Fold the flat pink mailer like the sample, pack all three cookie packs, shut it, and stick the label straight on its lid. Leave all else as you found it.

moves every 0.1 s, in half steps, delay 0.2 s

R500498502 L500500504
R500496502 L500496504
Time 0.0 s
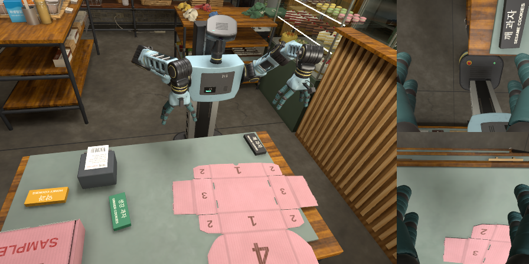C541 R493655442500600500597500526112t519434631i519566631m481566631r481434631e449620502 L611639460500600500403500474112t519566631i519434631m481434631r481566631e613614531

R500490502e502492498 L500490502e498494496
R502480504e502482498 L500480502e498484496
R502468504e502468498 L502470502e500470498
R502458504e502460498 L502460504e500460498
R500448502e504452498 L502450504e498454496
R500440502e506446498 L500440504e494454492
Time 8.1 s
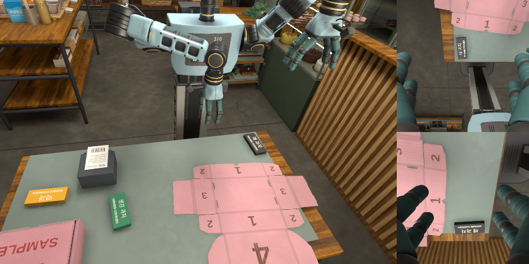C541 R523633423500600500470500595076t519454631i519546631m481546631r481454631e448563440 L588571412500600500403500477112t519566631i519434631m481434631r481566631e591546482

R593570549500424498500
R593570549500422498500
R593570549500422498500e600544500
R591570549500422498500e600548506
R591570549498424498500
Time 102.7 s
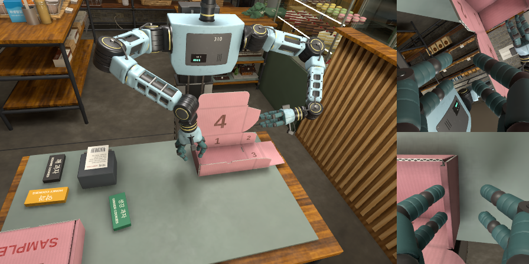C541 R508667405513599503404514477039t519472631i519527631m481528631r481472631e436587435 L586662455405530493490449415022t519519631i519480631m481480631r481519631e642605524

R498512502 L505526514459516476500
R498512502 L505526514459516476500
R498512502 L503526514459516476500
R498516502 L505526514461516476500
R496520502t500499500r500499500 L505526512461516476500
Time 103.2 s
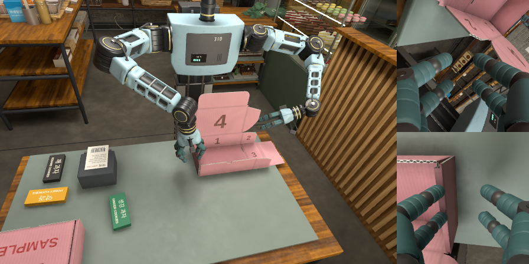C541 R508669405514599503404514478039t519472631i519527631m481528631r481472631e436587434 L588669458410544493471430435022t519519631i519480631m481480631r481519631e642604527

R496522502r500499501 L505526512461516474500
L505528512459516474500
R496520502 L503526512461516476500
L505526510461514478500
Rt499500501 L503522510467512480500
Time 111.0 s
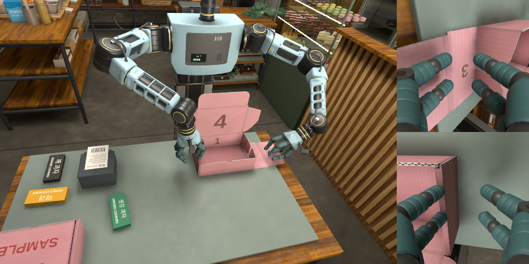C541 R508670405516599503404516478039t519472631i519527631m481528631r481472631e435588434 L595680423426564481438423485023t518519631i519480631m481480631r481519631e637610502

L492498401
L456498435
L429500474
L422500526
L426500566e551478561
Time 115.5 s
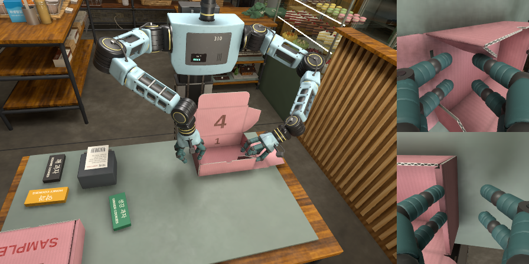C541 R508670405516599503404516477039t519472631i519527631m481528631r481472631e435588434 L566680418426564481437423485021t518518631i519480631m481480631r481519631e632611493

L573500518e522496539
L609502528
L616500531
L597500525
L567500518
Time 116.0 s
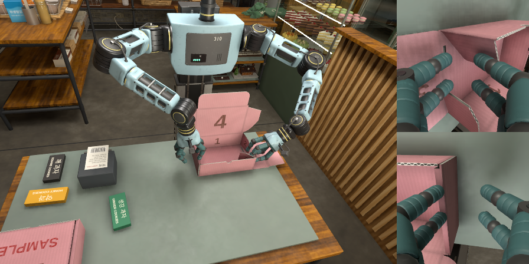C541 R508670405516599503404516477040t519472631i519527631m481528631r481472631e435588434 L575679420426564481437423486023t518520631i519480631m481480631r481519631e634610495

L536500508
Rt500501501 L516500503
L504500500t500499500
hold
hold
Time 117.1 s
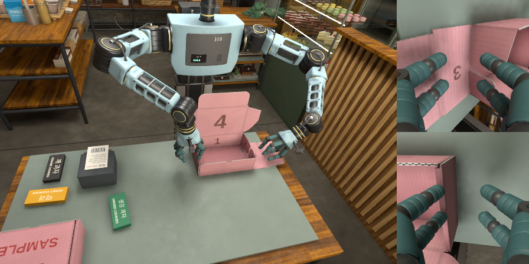C541 R507667404515599504404515479039t519472632i519527631m481528631r481472632e435587435 L589679423427566482435425485040t518528632i519473631m481473631r481528631e637609502

R473410521545552479500 L537482522505500482500
R471412518549556477500e452494527 L537482520505500482500
R473414519551556475500 L537482520505500484500
R473414521549556475500 L537482522505500484500
R474414527549556475500 L537486522505500486500
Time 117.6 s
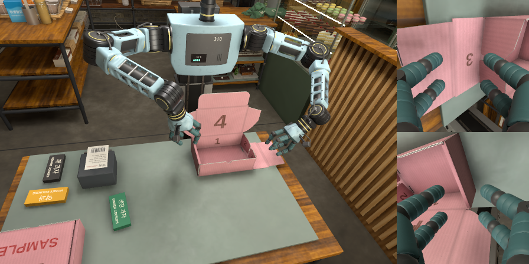C541 R503648408531593521405528514039t519472631i519527631m481528631r481472631e424585440 L597675428436575483427434483045t518531631i519470631m481470631r481530631e640604508

R476420531549558475500 L539488522503500488500
R484432539551558475500 L541496522502502492500
R491444550549556475500 L543500520
R503458562549556475500 L543504520
R508468571549556475500 L543506520
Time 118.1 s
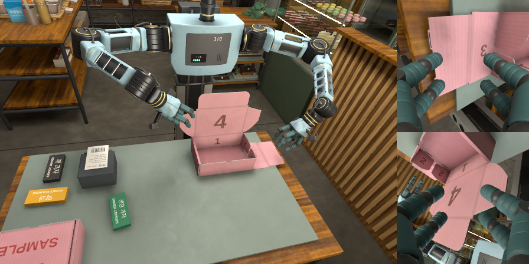C541 R499630413559574532427531562040t519472631i519527631m481528631r481472631e412586450 L606673432444581485421442482045t518531631i519469631m481470631r481530631e641601512

R512474577549556475500 L541506520
R514476575547552475500 L539506518
R511482561537542480500 L531504516
R508488542527528485500 L521502511
R503494522514514493500 L512500507
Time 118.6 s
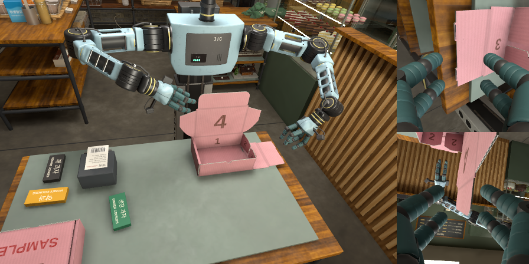C541 R501622427583550525464513593040t519472631i519527631m481528631r481472631e399593465 L615674436444582486420442482045t518531631i519469631m481470631r481530631e642602516

R501498510 L506500502
hold
hold
R500498504500500500500
hold
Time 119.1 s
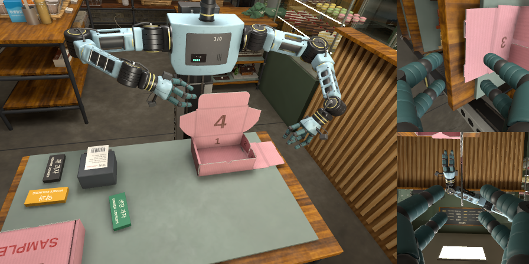C541 R503621432588542519477503597040t519472631i519527631m481528631r481472631e396595472 L618674437444582486420442482045t518531631i519469631m481470631r481530631e642602516

hold
R498500502
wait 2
R500500504 L498500504
hold
L500498504
hold
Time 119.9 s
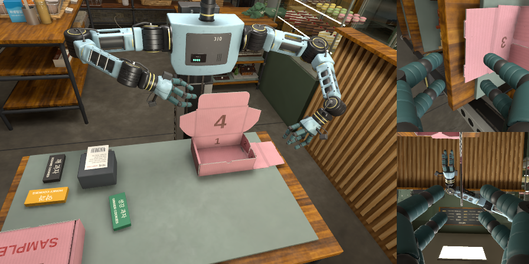C541 R503621433588542519477503597040t519472631i519527631m481528631r481472631e396595472 L618674437444582486420442482045t518531631i519469631m481470631r481530631e642602516

L500498502
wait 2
R512506507t500504500i500495500m500495500r500505500
R528512510
R547522513t500504500i500495500m500495500r500505500
R559528513t500504500i500495500m500495500r500505500
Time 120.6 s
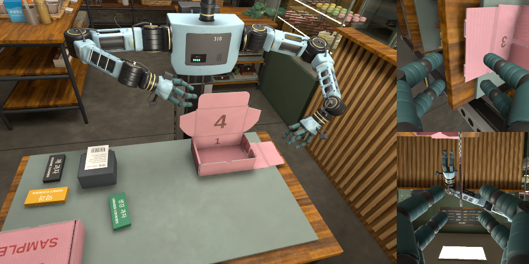C541 R504621433588542519477503597036t519473631i519526631m481526631r481474631e396595472 L618674438444582486420442482045t518531631i519469631m481470631r481530631e642602517

R555526513t500504500i500495500m500495500r500505500 L500502502
R543520512t500504500i500495500m500495500r500505500
R524510509t500504500i500495500m500495500r500505500 L498504502
Rt500504500i500495500m500495500r500505500 L496506502
Rt500504500i500495500m500495500r500505500 L496508502
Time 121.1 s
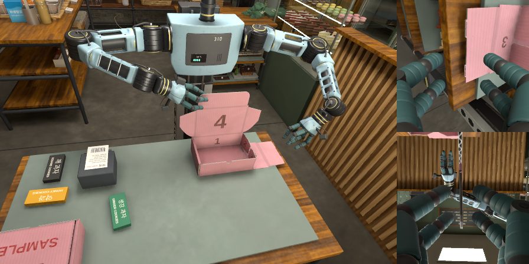C541 R515626435588543520477503597023t519480631i519518631m481519631r481481631e400594464 L618675438444582486420442482045t518531631i519469631m481470631r481530631e642602517

Rt500504500i500495500m500495500r500505500 L498508502
Rt500504500i500495500m500495500r500505500 L498508502
Rt500504500i500495500m500495500r500505500 L498508500e498498494
Rt500504500i500495500m500495500r500505500 L498508500e498498494
Rt500504500i500495500m500495500r500505500 L498506502e500494494
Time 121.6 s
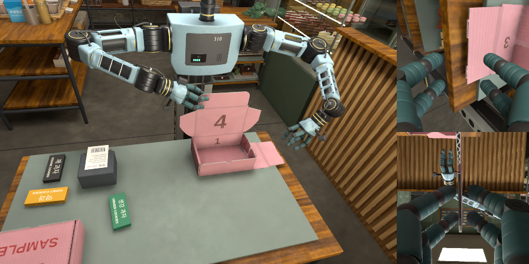C541 R515626435588542519477503597010t519486631i519511631m481512631r481488631e400594463 L618676438444582486420442482045t518531631i519469631m481470631r481530631e642602516

Rt500504500i500495500m500495500r500505500e502496496 L498508502e500498496
Rt500504500m500498500r500501500 L498506502
R496500502t500504500i500500499m500500499r500500499 L498506502
R492500500500500496500t500510495i500483491m500483491r500518491 L500506502
R478500497503500490500t500520488i500467477m500467478r500533478 L498504502
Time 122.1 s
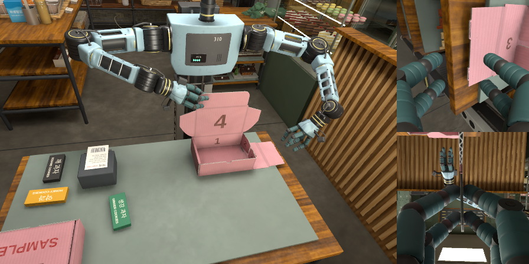C541 R515626435588542519477503597000t519491631i519507632m481508632r481491632e400593463 L618678437444582486420442482045t518531631i519469631m481470631r481530631e642602515

R462502494505500484500t500527481i500459464m500459465r500541466 L498502502
R450502491505500478500i500460466m500460466
R446504491505500476500t500525483 L498500502
R451506489503502478500
R460508492503502484500
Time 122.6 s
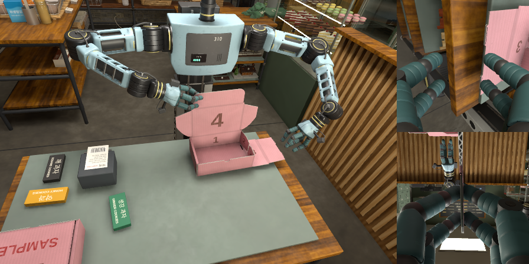C541 R509626434592533520478503597000t519493630i519505630m481506630r481493631e398596467 L618679438444582486420442482045t518531631i519469631m481470631r481530631e641602515

R476508495503500490500
hold
hold
hold
hold
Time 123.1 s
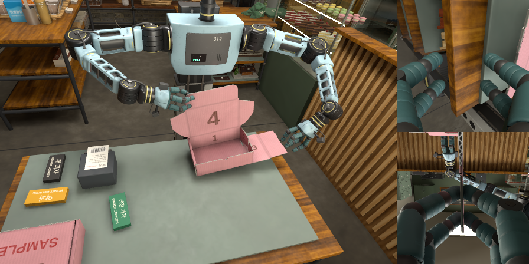C541 R503626433595524521478503598000t518493629i519505630m481506630r481493631e396598472 L618679438444582486420442482045t518531631i519469631m481470631r481530631e641602514

L492506498
L484512497
L474516495
R500506502500500502500 L468514494
R508506502500500506500 L466506492
R516504505500500508500 L466496494
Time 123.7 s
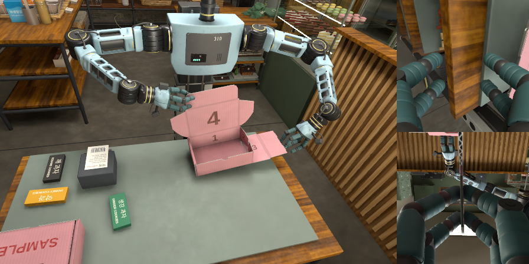C541 R503626433595524521478503598000t518493629i519505630m481506630r481493631e396598472 L615681437444582486420442482045t518531631i519469631m481470631r481530631e641603513

R526504507497500512500 L466488494
R534504508497500516500 L466482492
R535504510497500518500 L462476492
R536506508497500518500 L464470492r500502500
R536506508497500518500 L466466494
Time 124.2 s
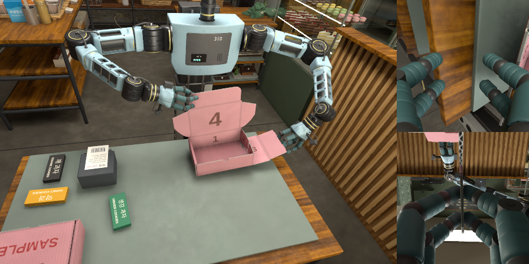C541 R507626434593530520478503597000t518493629i519505630m481506630r481493631e397597470 L609681436444582486421442482044t518530631i519469631m481470631r481529631e641603512

R536506508497500518500 L468464494
R532506508497500514500 L466462494t500501499r500502500
R524506507497500510500 L462464492
R514506505 L462470492r500502500
L468478494
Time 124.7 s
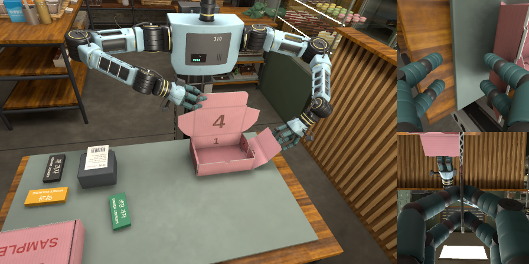C541 R514627435589542520477502597000t518493629i519505630m481505630r481494630e400594463 L602674434444582486420442482045t518530631i519469631m481470631r481530631e641601513

L482488497t501501500
Lt500500501
hold
hold
hold
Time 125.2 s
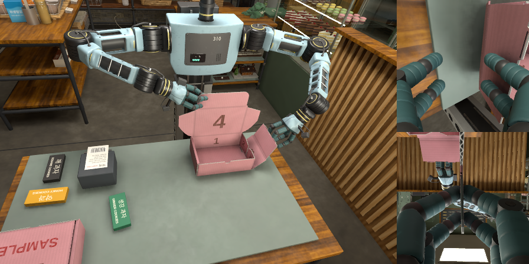C541 R515626435588543519478502597000t518493629i519505630m481505630r481494630e401594462 L596669433444582486420443482046t519531631i519469631m481470631r481531631e641600512

hold
L506502502
hold
hold
L504502500
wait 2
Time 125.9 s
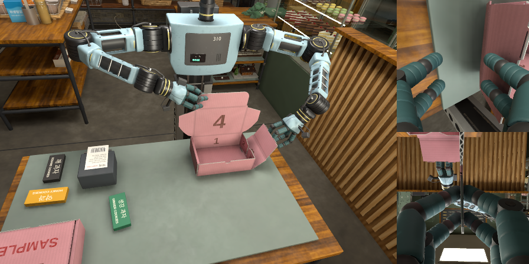C541 R515626435588543519478502597000t518493629i519505630m481505630r481494630e401594462 L597669433444582486420442482045t518531631i519469631m481470631r481531631e641600512

L490496497
L476492495
L455484489
L439480485500502500500e494488470
L427480482
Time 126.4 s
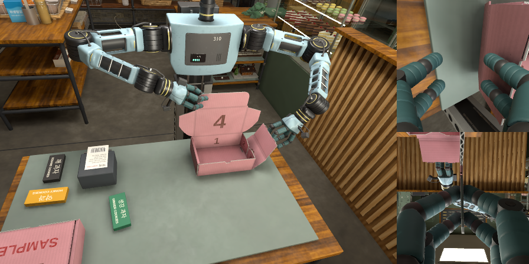C541 R515627435588543519478502597000t518493629i519505630m481505630r481494630e401594462 L595669432444582486420442482045t518531631i519469631m481470631r481531631e641600511

L425484482
L429494484498500506500r500501500
L433504486497500510500r500501500
L437514488495500514500r500500501
L441518489497500514500r500500501
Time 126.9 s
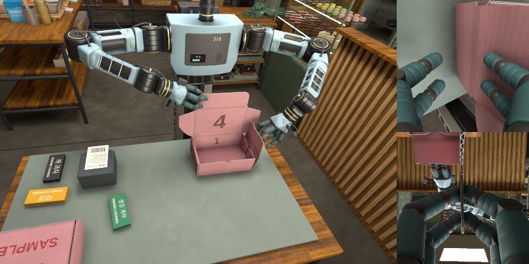C541 R515627435588542519478502597000t518493629i519505630m481505630r481494630e401594462 L580666428444582487420442483045t518531631i519469631m481470631r481531631e639599504

L447518489498500508500r500501500
L452518491500500498500
L464516494503500482500r500505500
L476514497506500468500r500505501
Re506498492 L484512497508500458500e469456442
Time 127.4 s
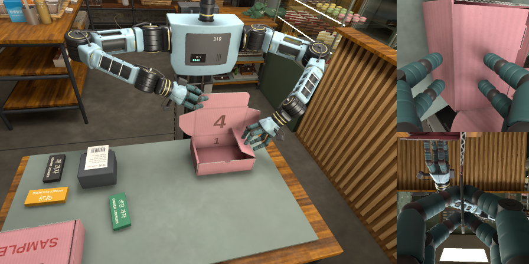C541 R515627435588543519478502598000t518493629i519505630m481505630r481494630e401594462 L568668426439578486424437484045t518531631i519469631m481470631r481528631e636601497

L486514499509500454500
L488518497511500453500
L490522497511498453500m500502500
L494528498508498456500i500502500
L500532500506500462500m500503500
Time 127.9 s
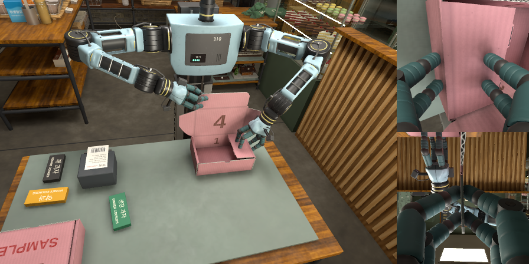C541 R515627435588543519478502598000t518493629i519505630m481505630r481494630e401594462 L564671425462592491410461481046t518531631i519468631m481468631r481532631e630594486

L510534503505500474500i500503500r500499500
Rt500524484i500460465r500539467 L518534505503500484500m500504500
L522536507503500490500
L522536505500500492500i500501500m500501500
L518532505502500494500i500499500m500499500
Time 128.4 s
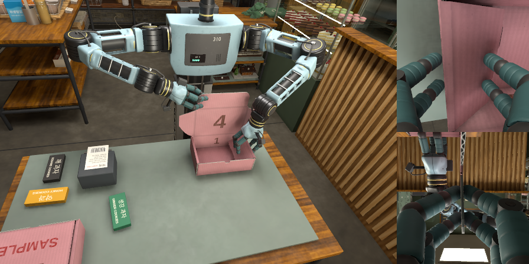C541 R515627435589542519478502598000t518493629i519505630m481505630r481494630e401594462 L564677425485599495403485479045t518531631i519470631m481470631r481532631e622591477

L514526503500500494500t501499499i500499500r500499499
L508516502r500498499
L504508502500500498500
Lt500499500
L504502502
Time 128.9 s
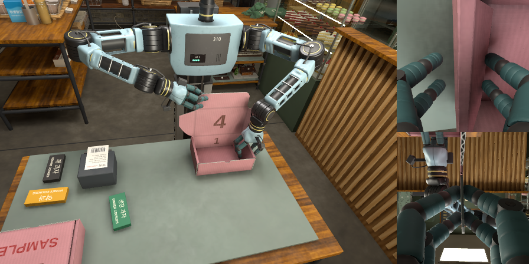C541 R515627435588542519478502598000t518493629i519505630m481505630r481494630e401594462 L567683426490599496403489480045t519531631i519470631m481470631r481531631e621593476

hold
hold
L504502502500500504500t499501501i500505500m500505500r500500501
L506502502500500508500
L508504502497500514500i500505500m500505500r500501500
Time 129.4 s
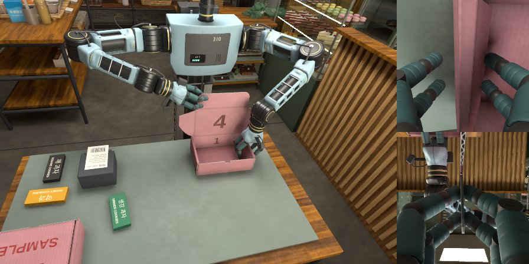C541 R515627435588542519478502598000t518493629i519505630m481505630r481493630e401594462 L567684426490599496403489479045t519531631i519470631m481470631r481531631e621593476

L508504502495500516500i500505500m500505500
L508504502495500518500i500505500m500505500
L510502503495500516500i500505500m500505500
Li500505500m500505500
Li500505500m500505500r500500501
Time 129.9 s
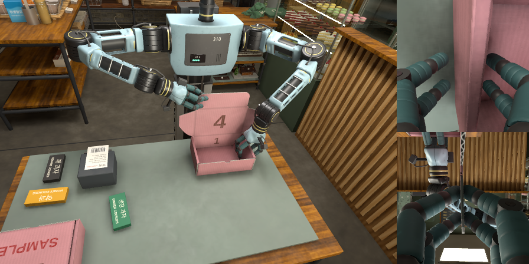C541 R515627435588542519478502598000t518493629i519505630m481505630r481494630e401594462 L568684426480598494404479480040t518533632i519477631m481477631r481533631e624595479

Li500505500m500505500
Li500505500m500505500
Li500505500m500505500r500499500
Li500505500m500505500
Li500501500m500501500
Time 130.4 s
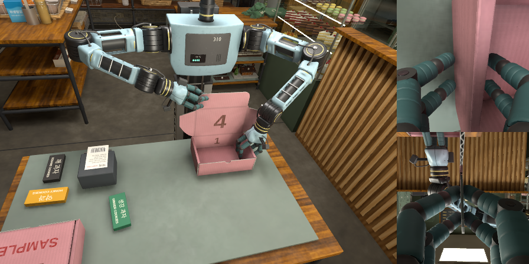C541 R515627435588542519478502597000t518493629i519505630m481505630r481494630e401594462 L568684426477597493405476480033t518533632i519484631m481484631r481534632e626596481

Lt500487496i500517492m500517492r500480495
Lt500474492i500532481m500532480r500463486
Lt500468487i500541470m500541469r500454477
Lt501474490i500538471r500461480
L498498500500500502500t501479492r500466483
Rt501523485m499461466 Lt500486494i500529476r500476487
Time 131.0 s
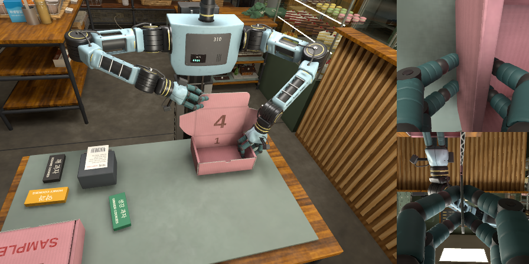C541 R515627435588543519478502597000t518493629i519505630m481505630r481493630e401594462 L569685426478597493405477480015t518522629i519491629m481490629r481522629e626596481

L496496500m500533473
Li500529477
hold
L496496500500500504500t501490497i500523484m500526481r500482492
L496498500497500510500t501494499i500519488m500522486r500487496
L498500502497500520500t500496499i500515490m500519488r500491497
L498500502494500532500t500497500i500513492m500517490r500493498
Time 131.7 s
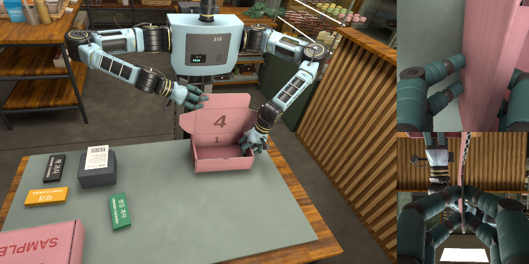C541 R515627435588543519478502598000t519493629i519505631m481505630r481493630e401594462 L569685426477597493405476480004t518517627i519497627m481495628r481515627e626596481

L500502502492500538500t500498500i500512493m500515491r500495498
L500504502490498539500t500499500i500510495m500514493r500496499
L500504502492498534500i500508496m500513494r500496499
L498506502m500512494r500497499
R506506504 L498508502497500514500t500498500r500497499
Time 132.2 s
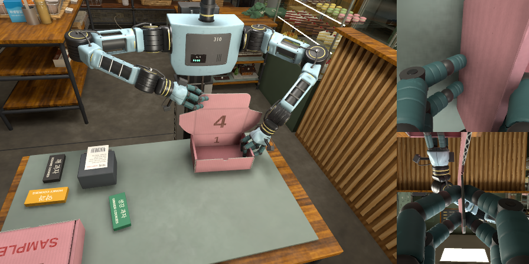C541 R515627435588543519478502598000t519493629i519505631m481505630r481494630e401594462 L569685426459591490411458481007t518520629i519497627m481494628r481517628e631601488

L498510502
L498512504t500498500i500509495m500512494
L498514504
hold
L498514504t500501501i500502499m500505498r500502501
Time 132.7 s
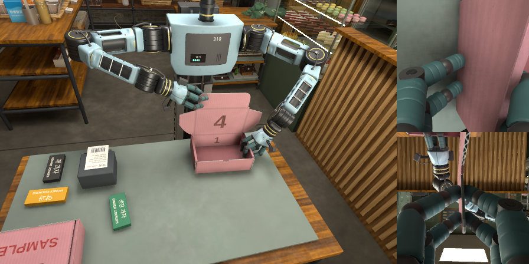C541 R515627435588543519478502598000t519493629i519505630m481505630r481494630e401594462 L569686426452587489415451482010t518522629i519495628m481493628r481519628e632603490

Lt500505501i500496501m500500501r500507502
hold
hold
hold
R506504500506500504500 Lt500498500i500501500m500498502r500497500
